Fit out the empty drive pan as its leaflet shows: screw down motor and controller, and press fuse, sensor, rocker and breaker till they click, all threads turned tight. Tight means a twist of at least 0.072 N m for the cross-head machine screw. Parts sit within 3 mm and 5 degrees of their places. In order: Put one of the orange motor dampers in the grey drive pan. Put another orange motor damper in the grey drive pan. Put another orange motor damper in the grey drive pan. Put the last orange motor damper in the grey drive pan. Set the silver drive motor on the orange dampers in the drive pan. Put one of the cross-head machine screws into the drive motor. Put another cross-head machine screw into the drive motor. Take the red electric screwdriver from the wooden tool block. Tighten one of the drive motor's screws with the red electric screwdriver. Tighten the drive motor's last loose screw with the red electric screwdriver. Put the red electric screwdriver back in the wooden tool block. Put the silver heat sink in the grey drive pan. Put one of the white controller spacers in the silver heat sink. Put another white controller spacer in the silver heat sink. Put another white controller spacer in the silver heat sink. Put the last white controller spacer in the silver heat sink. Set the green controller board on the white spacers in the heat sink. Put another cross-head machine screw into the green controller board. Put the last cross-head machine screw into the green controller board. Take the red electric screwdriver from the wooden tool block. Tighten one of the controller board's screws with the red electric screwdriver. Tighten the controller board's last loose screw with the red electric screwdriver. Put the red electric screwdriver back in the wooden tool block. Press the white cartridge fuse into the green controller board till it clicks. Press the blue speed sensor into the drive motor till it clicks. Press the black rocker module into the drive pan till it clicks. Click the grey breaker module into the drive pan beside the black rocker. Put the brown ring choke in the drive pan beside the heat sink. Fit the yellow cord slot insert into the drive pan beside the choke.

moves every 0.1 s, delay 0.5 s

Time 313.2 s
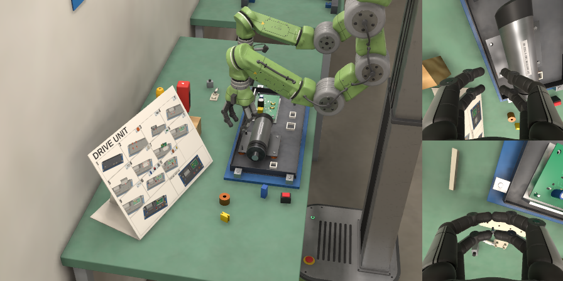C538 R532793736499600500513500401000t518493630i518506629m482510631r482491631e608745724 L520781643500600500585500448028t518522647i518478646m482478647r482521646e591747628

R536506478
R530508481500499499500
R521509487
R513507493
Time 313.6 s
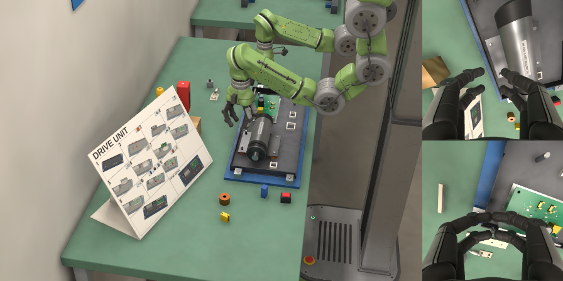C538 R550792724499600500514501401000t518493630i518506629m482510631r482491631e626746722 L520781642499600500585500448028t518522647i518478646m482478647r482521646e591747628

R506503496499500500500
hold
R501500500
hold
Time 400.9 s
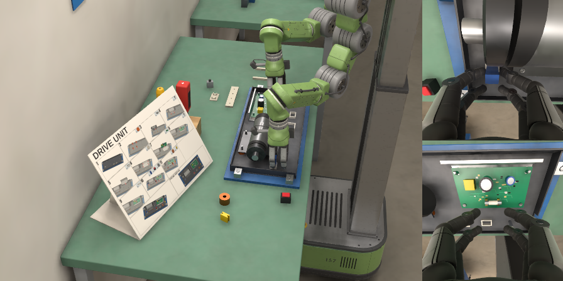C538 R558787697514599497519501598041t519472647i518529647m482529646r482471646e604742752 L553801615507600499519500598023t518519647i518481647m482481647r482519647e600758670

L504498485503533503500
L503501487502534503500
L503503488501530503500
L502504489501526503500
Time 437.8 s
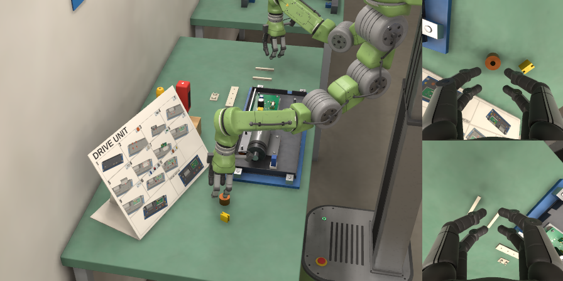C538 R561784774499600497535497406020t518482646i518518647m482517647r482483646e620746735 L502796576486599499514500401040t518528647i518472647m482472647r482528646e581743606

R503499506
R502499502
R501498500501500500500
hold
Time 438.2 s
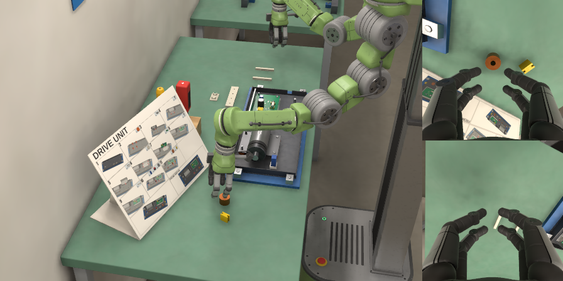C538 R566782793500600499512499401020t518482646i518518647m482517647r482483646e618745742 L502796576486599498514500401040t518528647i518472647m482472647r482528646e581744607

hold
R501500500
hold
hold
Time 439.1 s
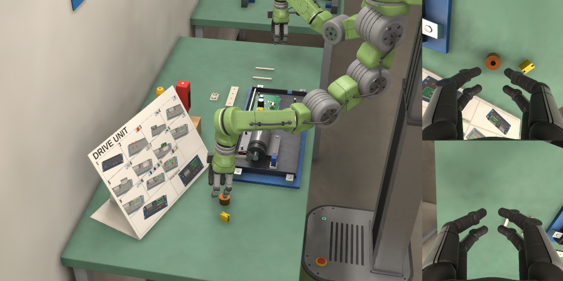C538 R567782795500600500509500400020t518482646i518518647m482517647r482483646e617746743 L502796576486599498514500401040t518528647i518472647m482472647r482528646e581744607

L501509500
L501504500
L501501500
hold
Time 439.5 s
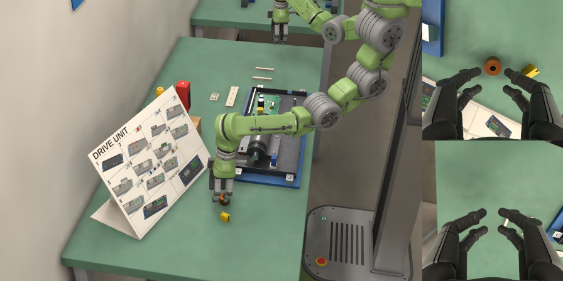C538 R567782795500600500509500400020t518482646i518518647m482517647r482483646e617746743 L502803576487599499514500401040t518528647i518472647m482472647r482528646e582747607

hold
Lt500497500i500503500m500504500r500497500
Lt500492500i500509500m500509500r500492500
Lt500488500i500512500m500513500r500488500
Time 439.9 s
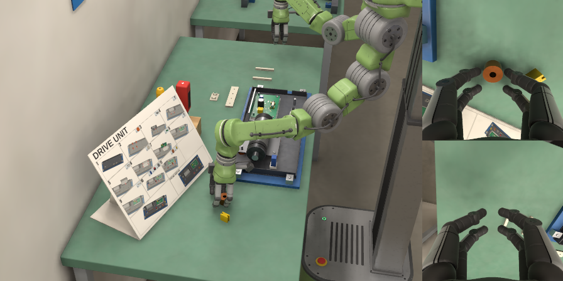C538 R567782795500600500509500400020t518482646i518518647m482517647r482483646e617746743 L502806576486599498514500401040t518528647i518472647m482472647r482528646e582748607

Lt500497499i500505499m500505498r500496499
Lt500485493i500523490m500521490r500480491
Lt500472485i500540477m500535478r500466479
Lt500465481i500547470m500538474r500461474
Lm500526482r500473482
Lt501465481i500547470m500528482r500471482
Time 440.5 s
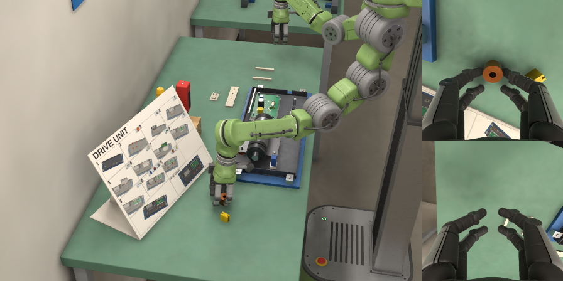C538 R567782795500600500509500400020t518482646i518518647m482517647r482483646e617746743 L502806576486599498514500401030t518522648i518476648m482481647r482520647e582748607

hold
Lt500470486i500541477m500522487r500477487
L501498500t499476490i500534484m500515492r500484492
L501493500t499483494i500526490m500507497r500492497
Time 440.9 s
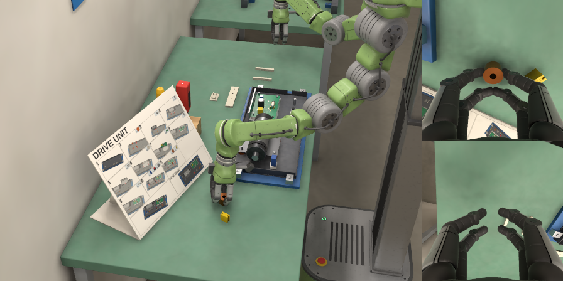C538 R567782795500600500509500400020t518482646i518518647m482517647r482483646e617746743 L502806576486599498514500401025t518520645i518479645m482496639r482506639e582748607

L501486500i500524491m500506498r500493498
L501476501m500507497r500492497
L502469504500502500500t501481493i500527489m500510495r500490495
L506468518500509499500t501477491i500532486m500515492r500485492
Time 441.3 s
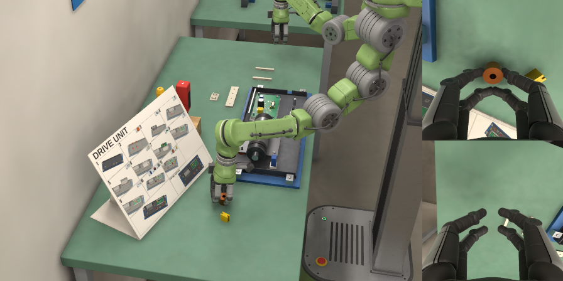C538 R567782795500600500509500400020t518482646i518518647m482517647r482483646e617746743 L502806576486599498514500401025t519520645i518479646m482496640r482506641e582748607

L510470534500516499500t500474488i500537481m500519488r500481488
L512474544500519499500t500471486i500541478m500523486r500477485
L513479547500519499500t500468483i500545473m500526482r500473481
L513484549501518499500t500465480i500548469m500529478r500470478
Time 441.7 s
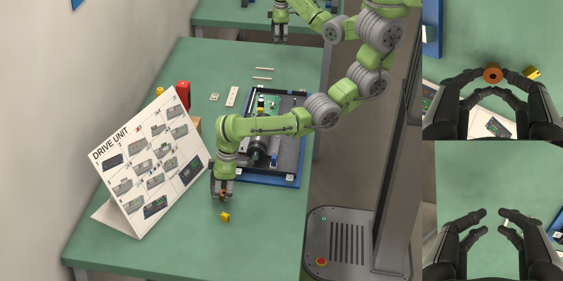C538 R567782795500600500509500400020t518482646i518518647m482517647r482483646e617746743 L502797577486599498513500401026t518521646i518478646m482495641r482506642e582746607

L513487550501518499500m500529479
L513489550501517500500t500467482i500545471m500531478r500468478
L514490550501516500500t498475486i500538475m500527481r500472481
L514491551501515500500t497480489i500534479m500524484r500474483
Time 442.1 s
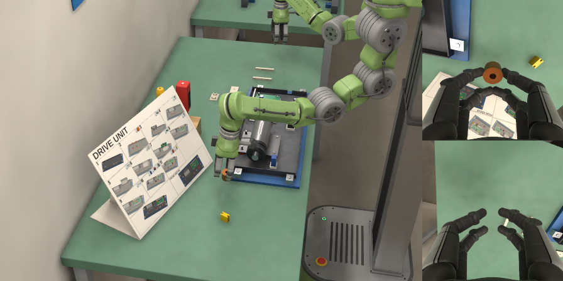C538 R567782795500600500509500400020t518482646i518518647m482517647r482483646e617746743 L506786591486599501491500400025t519520646i518479646m482496641r482506641e587744613

L514492551501513500500t496487493i500529483m500519488r500478487
L515494551501512500500t496491496i500524487m500514492r500483490e509497512
L516495550501511499500t496494498i500519491m500510495r500487493e509496511
Re500501500 L517495549501509499500t496497499i500514493m500507497r500490495e508497510
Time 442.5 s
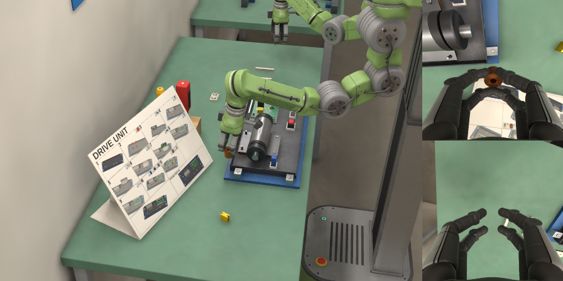C538 R567782795500600500509500400020t518482646i518518647m482517647r482483646e617746743 L512780616487599505463500407002t522507641i518488644m482498640r482506641e593743620

L518495549501508500500t496499500i500510495m500503499r500493497
L520496549501506500500t496497500i500509497r500492498
L521497548501505500500t496499501i500506499m500501501r500495499
L523499546502504500500t496501501i500502500m500498502r500497499
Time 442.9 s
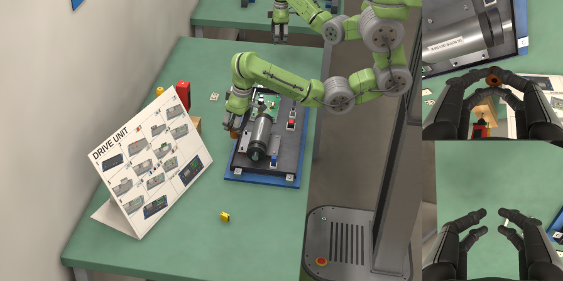C538 R567782795500600500509500400020t518482646i518518647m482517647r482483646e617746743 L518778638488599507447500415002t522507642i518490644m482497641r482507643e598742625

L526500545t496503501i500500501m500496502r500499499
L528501544502499499500i500498501m500495502r500501500
L531504542502498499500t496502502i500499501m500497502r500499500
L533507539502496500500m500498501r500499500
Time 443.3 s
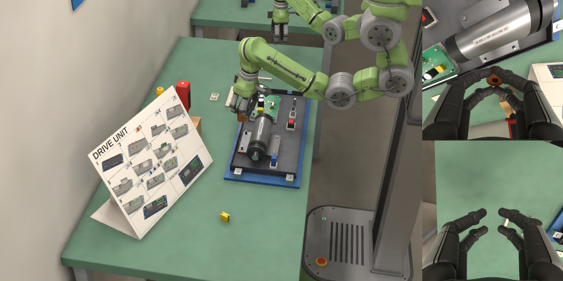C538 R567782795500600500509500400020t518482646i518518647m482517647r482483646e617746743 L525776657489599508440500420000t522508643i518492644m482496642r482509644e601742630

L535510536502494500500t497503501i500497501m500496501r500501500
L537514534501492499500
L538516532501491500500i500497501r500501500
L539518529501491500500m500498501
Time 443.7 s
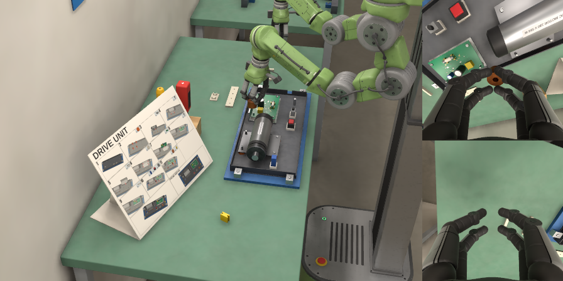C538 R567782795500600500509500400020t518482646i518518647m482517647r482483646e617746743 L538777680489599510439501421004t522510645i518491645m482492645r482511646e604745634

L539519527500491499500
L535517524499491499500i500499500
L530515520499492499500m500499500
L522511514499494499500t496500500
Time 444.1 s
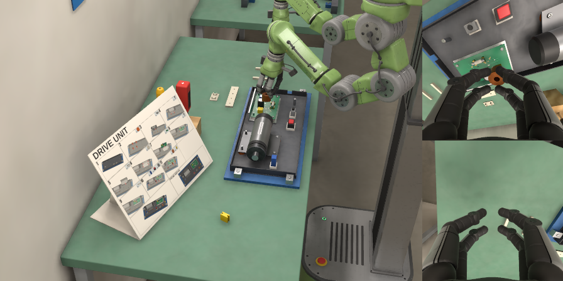C538 R567782795500600500509500400020t518482646i518518647m482517647r482483646e617746743 L552782694488599509447502415008t522513646i518488646m482489646r482513646e609750636

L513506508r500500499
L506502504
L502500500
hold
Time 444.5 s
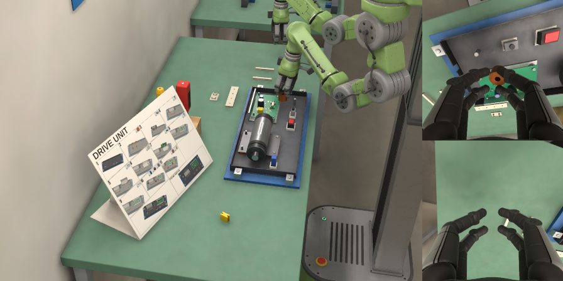C538 R567782795500600500509500400020t518482646i518518647m482517647r482483646e617746743 L567790706487599506459500409010t522514646i518487646m482487646r482514646e612754639

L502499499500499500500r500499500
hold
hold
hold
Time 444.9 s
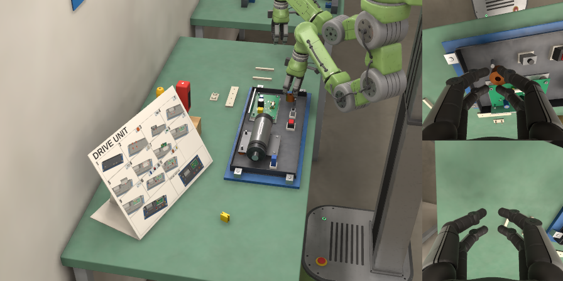C538 R567782795500600500509500400020t518482646i518518647m482517647r482483646e617746743 L572793709487599505463500407012t522515647i518487646m482486646r482515646e612754640

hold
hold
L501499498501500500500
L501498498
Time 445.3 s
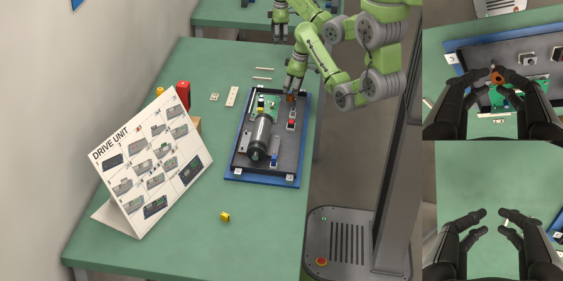C538 R567782795500600500509500400020t518482646i518518647m482517647r482483646e617746743 L572793709487599505464499407012t522515647i518487646m482486646r482515647e612754640

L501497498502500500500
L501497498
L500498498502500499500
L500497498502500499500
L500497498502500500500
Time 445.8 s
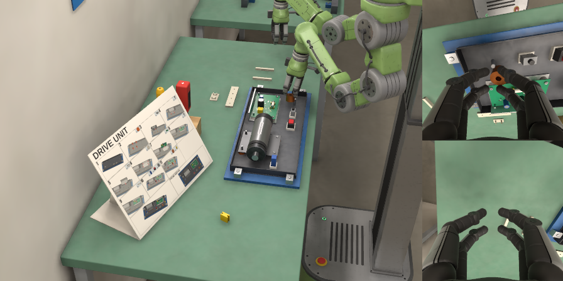C538 R567782795500600500509500400020t518482646i518518647m482517647r482483646e617746743 L572792709487599505464500407012t522515647i518487646m482486646r482515647e612754639

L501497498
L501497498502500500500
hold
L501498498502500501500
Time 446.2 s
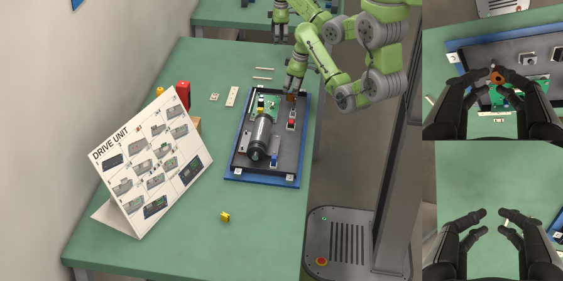C538 R567782795500600500509500400020t518482646i518518647m482517647r482483646e617746743 L572792709487599508464503407012t522515647i518487646m482486646r482514647e612755638

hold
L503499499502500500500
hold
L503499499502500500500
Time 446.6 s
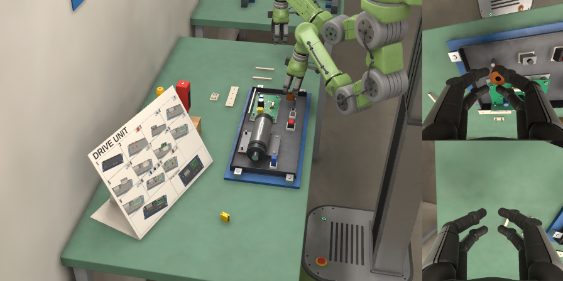C538 R567782795500600500509500400020t518482646i518518647m482517647r482483646e617746743 L572791709487599511464506407012t522515647i518487646m482486646r482514647e613755637

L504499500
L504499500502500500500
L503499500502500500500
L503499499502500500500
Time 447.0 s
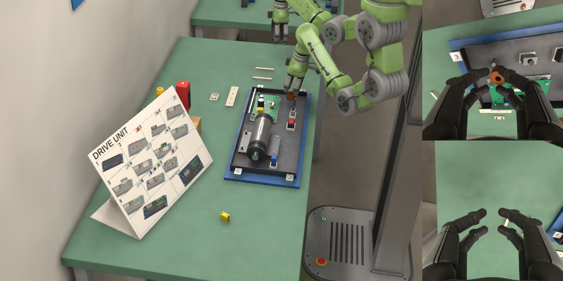C538 R567782795500600500509500400020t518482646i518518647m482517647r482483646e617746743 L572791709487598513464508407012t522515647i518487646m482486646r482514647e613756636

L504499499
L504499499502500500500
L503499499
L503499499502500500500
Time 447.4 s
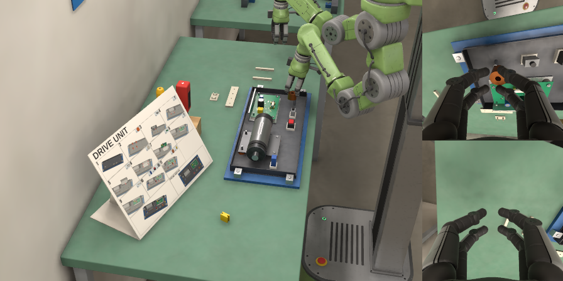C538 R567782795500600500509500400020t518482646i518518647m482517647r482483646e617746743 L574790709487598516464510407012t522515647i518487646m482486646r482514647e614756634

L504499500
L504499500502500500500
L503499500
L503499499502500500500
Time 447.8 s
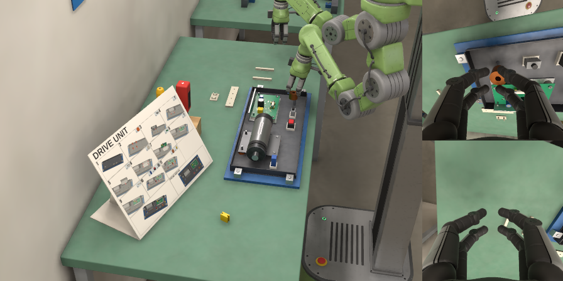C538 R567782795500600500509500400020t518482646i518518647m482517647r482483646e617746743 L575790709487597519463513408012t522515647i518487646m482486646r482514647e615757633

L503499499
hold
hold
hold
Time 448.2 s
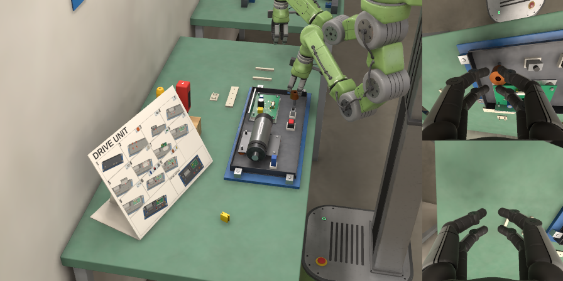C538 R567782795500600500509500400020t518482646i518518647m482517647r482483646e617746743 L576790710487597521464515408012t522515647i518487646m482486646r482514647e616758632

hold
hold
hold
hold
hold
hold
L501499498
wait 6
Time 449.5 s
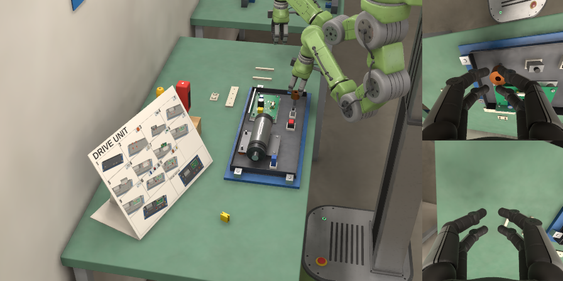C538 R567782795500600500509500400020t518482646i518518647m482517647r482483646e617746743 L577790710487597522463516408012t522515647i518487646m482486646r482514647e616758631

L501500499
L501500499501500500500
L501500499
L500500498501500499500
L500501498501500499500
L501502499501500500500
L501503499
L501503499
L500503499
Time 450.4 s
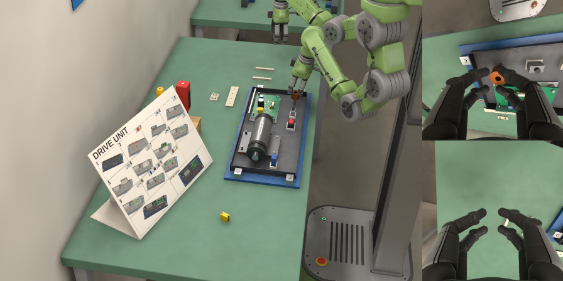C538 R567782795500600500509500400020t518482646i518518647m482517647r482483646e617746743 L577790710487597523463517408012t522515647i518487646m482486646r482514647e616758631

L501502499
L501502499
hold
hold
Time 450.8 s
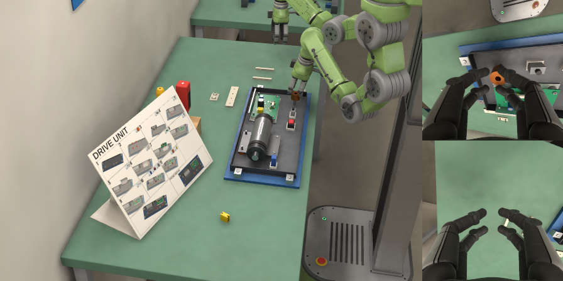C538 R567782795500600500509500400020t518482646i518518647m482517647r482483646e617746743 L577792710488596524463518409012t522515647i518487646m482486646r482514647e616759630

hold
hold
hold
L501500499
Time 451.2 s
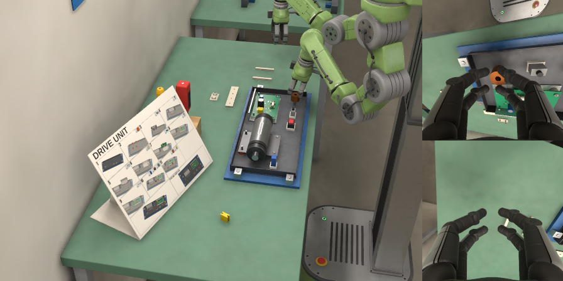C538 R567782795500600500509500400020t518482646i518518647m482517647r482483646e617746743 L577793710488596524463518409012t522515647i518487646m482486646r482514647e617759630

L501502499
L500504499
L500504498
L501504498
L501505499
L501504499
L501504499
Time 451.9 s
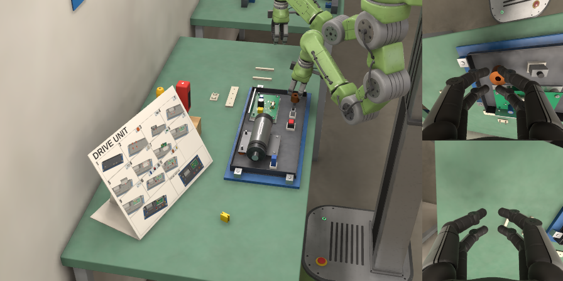C538 R567782795500600500509500400020t518482646i518518647m482517647r482483646e617746743 L577794710488596524463518409012t522515647i518487646m482486646r482514647e617759630

L501505499
L501505499
L501503498
hold
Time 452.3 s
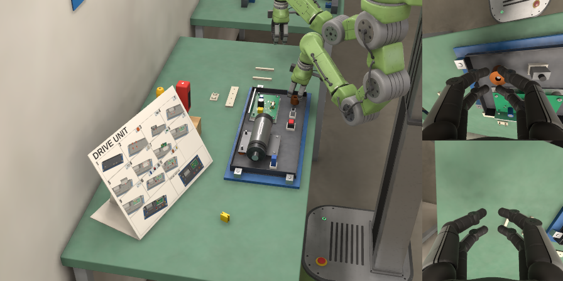C538 R567782795500600500509500400020t518482646i518518647m482517647r482483646e617746743 L577797710488596524463518409012t522515647i518487646m482486646r482514647e617760629

hold
hold
Lt498500500i500498500m500498500r500502500
Lt498507500i500491501m500491501r500508500
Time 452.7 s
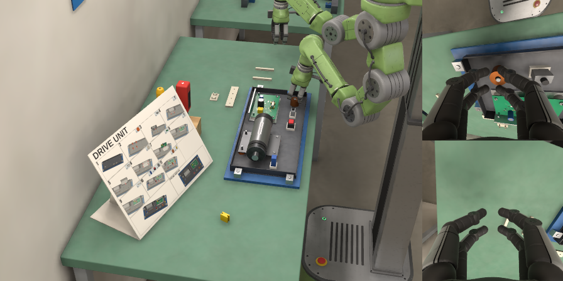C538 R567782795500600500509500400020t518482646i518518647m482517647r482483646e617746743 L577798710488596524463518409012t522515647i518487646m482486646r482514647e617760629

Lt498514500i500484501m500484501r500516500
Lt498516500i500484500m500484500r500517500
Lt498515500r500517500
Lt498506500r500507500
Lt498501500r500502500
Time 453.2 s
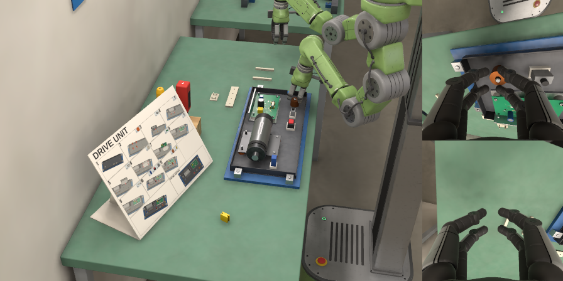C538 R567782795500600500509500400020t518482646i518518647m482517647r482483646e617746743 L577798710488596524463518409016t522516646i518484646m482484646r482515647e617760629

Li500499500
hold
hold
hold
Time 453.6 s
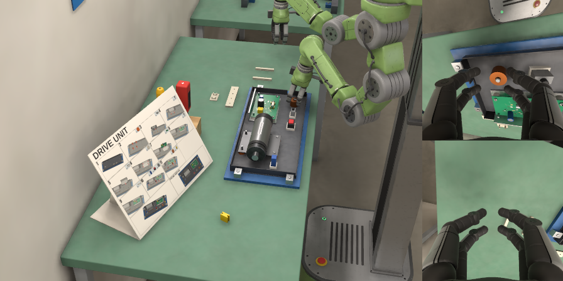C538 R567782795500600500509500400020t518482646i518518647m482517647r482483646e617746743 L577798709488596524463518409048t519533646i518469646m482468647r482533647e617760628

R507497504500503501500 L501493499
R514494511499506502500 L500486499t500497500i500502500m500503500r500497500
R524492520499510502500 L498478496t500492500i500508500m500508500r500492500
R533491527500514502500 L493473492t500488500i500512500m500512500r500488500
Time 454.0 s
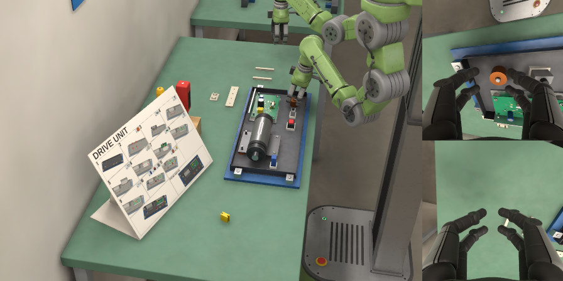C538 R567782795500600500509500400020t518482646i518518647m482517647r482483646e617746743 L577798710488596524463518409048t518532646i518468646m482468647r482532647e617760629

R538490531500515501500 L482473483499502500500t500489500i500511500m500511500r500488500
R540490533500515499500 L471477473498503501500t500491497i500513496m500513496r500487496
R539489533501515498500 L465481467498503501500t500499500i500501500m500501500r500499500
R538488533501514498500 L463484464498502501500t500496500i500505499m500505499r500494499
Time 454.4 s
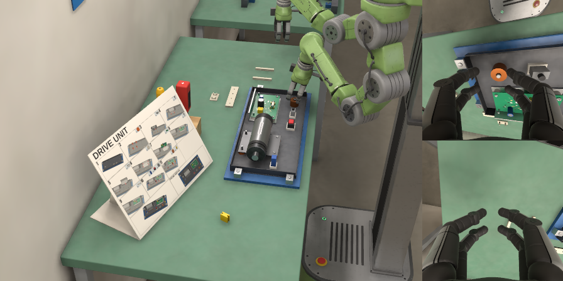C538 R573780801498600499500499400020t518482646i518518647m482517647r482483646e619745745 L576793709488596524463518409042t518529646i518471646m482471647r482530647e617759629

R539488534501512498500 L463487463498502501500t500486496i500518493m500519493r500481493
R539488534501511498500 L464490462498502501500t500499500i500501500m500501500r500499500
R536488531501509498500 L465491461498502501500t500505502i500494503m500494503r500507503
R530490526500507499500 L466493459497502502500m500489504r500511504
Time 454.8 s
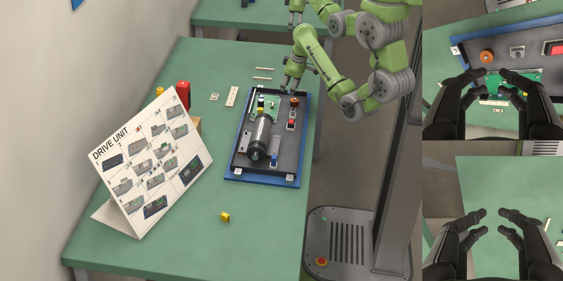C538 R589776815497600499477499403020t518482646i518518647m482517647r482483646e623742751 L565783699488597523460517410017t518517645i518484645m482484645r482516645e615756629

R521493518500504500500 L467496457497502502500
R513495510501502500500 L469498456t500501500
R507497503 L470500454498501501500
L472501452497502502500
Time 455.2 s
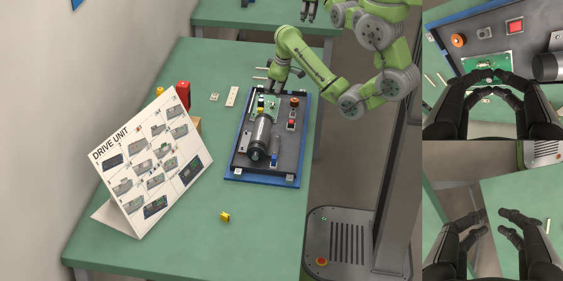C538 R607771832500600500460500408020t518482646i518518647m482517647r482483646e627736761 L547777681488597522457514411015t518516646i518485646m482485646r482515646e612752629

L475502452
L477503452498501502500
L479504450498502502500
L481504449498502502500
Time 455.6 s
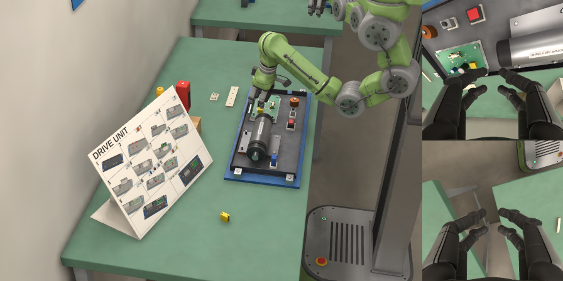C538 R612770836500600500457500410020t518482646i518518647m482517647r482483646e629734766 L535777665487597520454512412019t518518647i518482647m482482646r482518646e608749627

L483505449498501502500
L485506449499501502500
L486507448499501502500
L487507447498501503500
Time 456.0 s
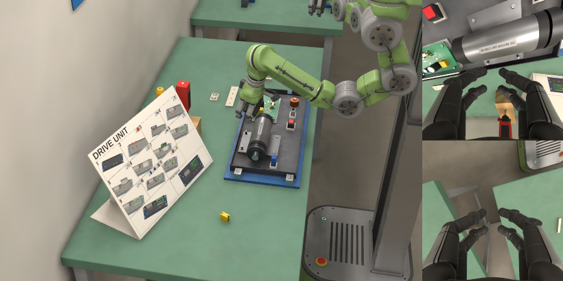C538 R612770836500600500457500410020t518482646i518518647m482517647r482483646e629734766 L525778644486597518452509413020t518518647i518482647m482482646r482518646e604748625

L488507448498501503500
L489508448499501502500
L489508447499501502500
L489509447499502503500
